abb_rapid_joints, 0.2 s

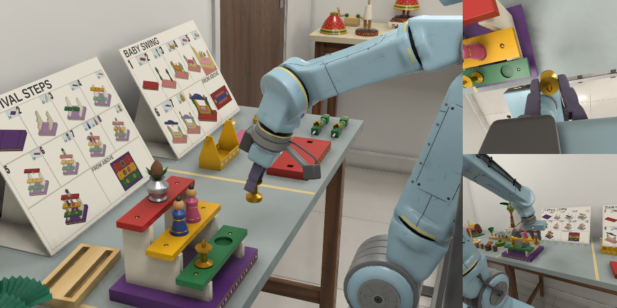R joints 0 -23 -11 138 -15 52 -24, 310 -57 139, 35 -1 -94, -1 -100 1, 27. Torso joints 323. Camera -41 933 617, 34 -86 -37, -93 -37 0
MoveAbsJ [0.5,-22.7,-10.8,137.8,-15.0,51.8,-23.6], vmax, fine, tool0;
g_MoveTo 26.5;
Set_torso [323.2];

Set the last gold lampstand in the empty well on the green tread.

MoveAbsJ [0.0,-21.2,1.0,138.7,-13.2,49.2,-11.4], vmax, fine, tool0;
g_MoveTo 0.5;
